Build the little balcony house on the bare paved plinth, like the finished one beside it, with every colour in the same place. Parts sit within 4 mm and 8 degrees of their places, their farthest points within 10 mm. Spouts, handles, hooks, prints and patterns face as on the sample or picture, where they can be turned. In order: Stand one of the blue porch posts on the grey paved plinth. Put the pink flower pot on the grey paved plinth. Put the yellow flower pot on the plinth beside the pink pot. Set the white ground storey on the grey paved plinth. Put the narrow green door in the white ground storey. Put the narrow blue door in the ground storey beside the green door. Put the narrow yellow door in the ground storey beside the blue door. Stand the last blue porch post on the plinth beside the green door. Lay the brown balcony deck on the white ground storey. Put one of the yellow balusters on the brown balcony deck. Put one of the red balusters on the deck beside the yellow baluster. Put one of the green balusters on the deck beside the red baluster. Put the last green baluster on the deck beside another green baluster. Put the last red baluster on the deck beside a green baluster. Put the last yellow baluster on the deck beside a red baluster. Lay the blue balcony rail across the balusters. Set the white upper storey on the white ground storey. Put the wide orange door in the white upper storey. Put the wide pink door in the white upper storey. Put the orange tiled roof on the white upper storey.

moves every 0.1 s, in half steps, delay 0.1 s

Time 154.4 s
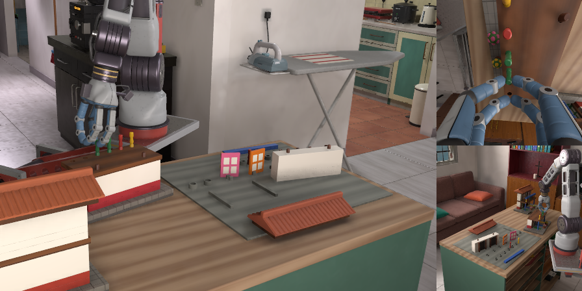C519 R426613565481597483570501429009t519487647i518512647m482509645r482494644e442490647

R500478500t500493500i500507500m500509501r500489501
R504470502t500495500i500507500r500489502
R511468507m500506501
R527470518m500503501r500495501
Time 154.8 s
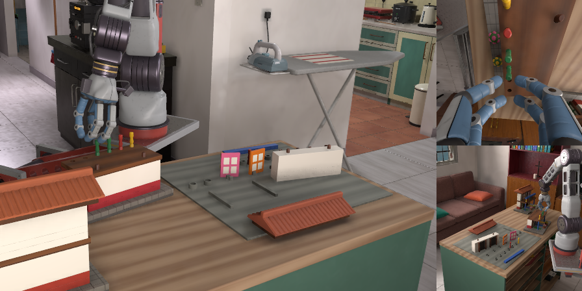C519 R426609565481597483570501429021t519481646i518518647m482516645r482485645e442489650

R546474529m500502501
R569484545
R586496554
R596508557
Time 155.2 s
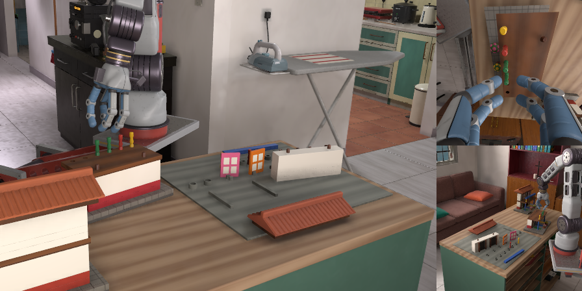C519 R437604572480596482570501428023t519481647i518520647m482519646r482480646e445487661

R598514551
R603520539
R606524526
R610526524
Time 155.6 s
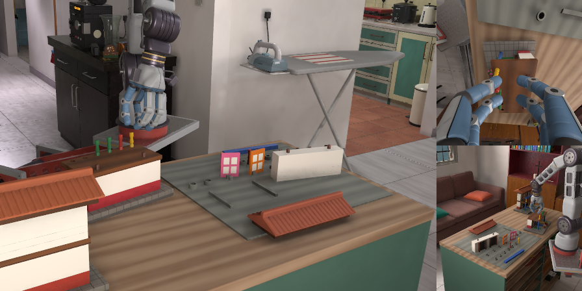C519 R458607582480596482570501429023t519481647i518520647m482519646r482480646e448487662

R608524528
R607524534
R603522541500500496500
R602522549
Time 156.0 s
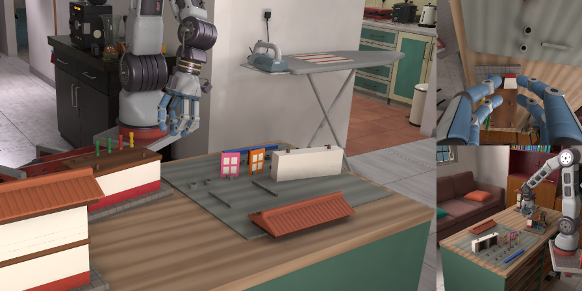C519 R480612588480596482570502428023t519481647i518520647m482519646r482480646e455488659

R598520555
R595522559
R591522566
R587524570
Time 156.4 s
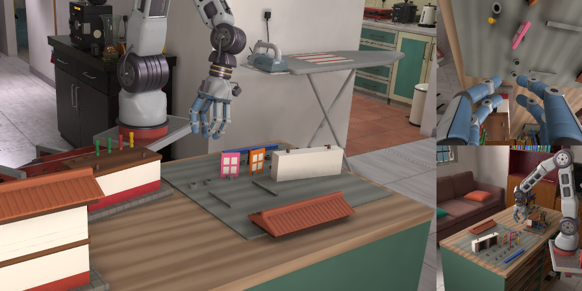C519 R500616600481596482570501428023t519481647i518520647m482519646r482480646e464490658

R582524576
R576528579
R570532581
R558538576
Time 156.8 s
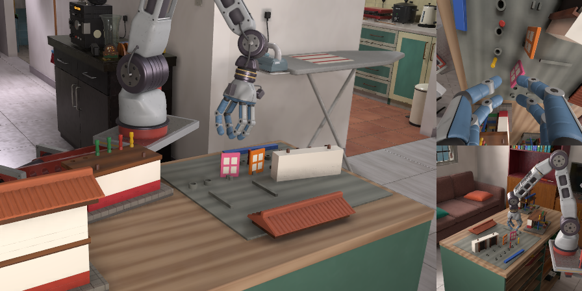C519 R517622616481596482570500428023t519481647i518520647m482519646r482480646e474492660

R545540565
R529534540
R517528519
R506516506
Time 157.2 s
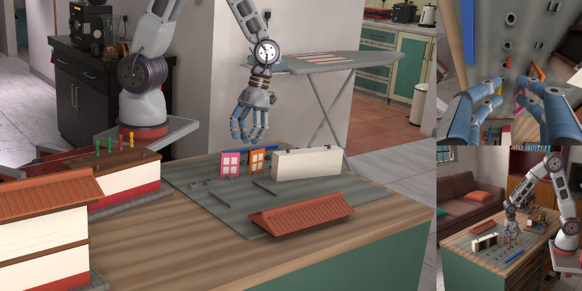C519 R525629628481596482570500428023t519481647i518520647m482519646r482480646e482495661

hold
hold
R500500500
hold
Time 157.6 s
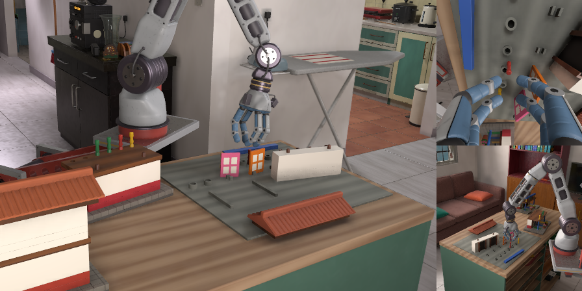C519 R526631628481597482570500428023t519481647i518520647m482519646r482480646e483495660

R500506500
R500514500
R500522500
R500526500
R500528500
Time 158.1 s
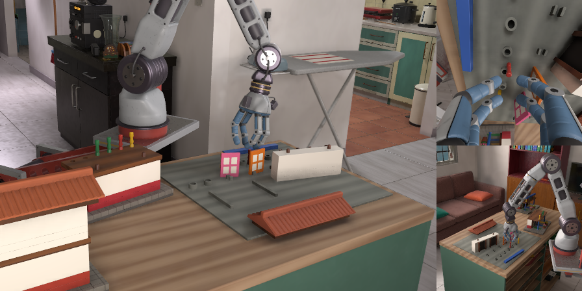C519 R526634628481597482570501428023t519481647i518520647m482519646r482480646e486496659

R500526500
R500516500
hold
hold
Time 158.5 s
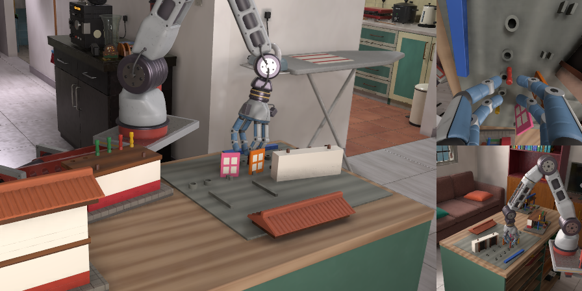C519 R526638628481597482570501428023t519481647i518520647m482519646r482480646e489498658

Rt500502500i500498500m500499500r500501500
Rt500505500i500495500m500495500r500504500
R502500500i500495500
Rt500505500i500495500m500495500r500504500
Rt500505500i500494500m500495500r500504500
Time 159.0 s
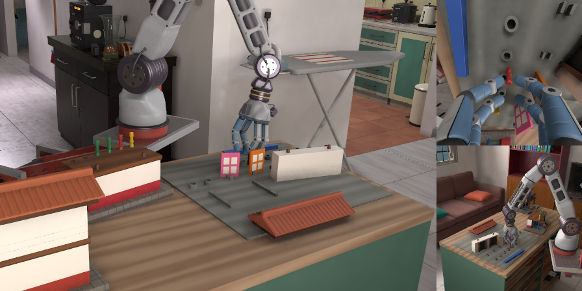C519 R526638628481597482570500428013t519486646i518515647m482515647r482484646e489498658

Ri500495500m500495500r500504500
Rt500503500r500504500
Rt500501499i500497498r500501499
Rt500505498i500492497m500495498r500505498
